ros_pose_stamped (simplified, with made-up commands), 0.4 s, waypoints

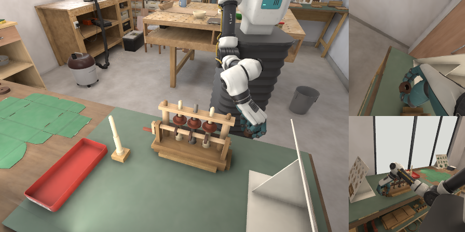R 529 -144 109, -1 0 -100, 61 79 0, 27, tips 15 26 124, 24 67 125, 7 69 126, -10 43 56, -22 42 51. Base. Camera 1037 -431 607, -76 0 -65, -1 100 1
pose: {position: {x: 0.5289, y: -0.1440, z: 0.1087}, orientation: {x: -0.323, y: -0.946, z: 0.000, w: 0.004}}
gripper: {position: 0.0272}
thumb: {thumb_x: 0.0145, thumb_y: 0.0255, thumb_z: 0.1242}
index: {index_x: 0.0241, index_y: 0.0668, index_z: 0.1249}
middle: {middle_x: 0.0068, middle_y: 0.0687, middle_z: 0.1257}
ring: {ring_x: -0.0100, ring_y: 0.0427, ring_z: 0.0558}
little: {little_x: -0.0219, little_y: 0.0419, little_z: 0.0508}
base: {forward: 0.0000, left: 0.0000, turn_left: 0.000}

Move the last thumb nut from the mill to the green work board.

pose: {position: {x: 0.5271, y: -0.1227, z: 0.0499}, orientation: {x: -0.294, y: -0.956, z: -0.001, w: -0.001}}
gripper: {position: 0.0123}
thumb: {thumb_x: 0.0165, thumb_y: 0.0395, thumb_z: 0.1202}
index: {index_x: 0.0231, index_y: 0.0618, index_z: 0.1239}
middle: {middle_x: 0.0058, middle_y: 0.0608, middle_z: 0.1228}
ring: {ring_x: -0.0101, ring_y: 0.0425, ring_z: 0.0559}
little: {little_x: -0.0214, little_y: 0.0418, little_z: 0.0510}
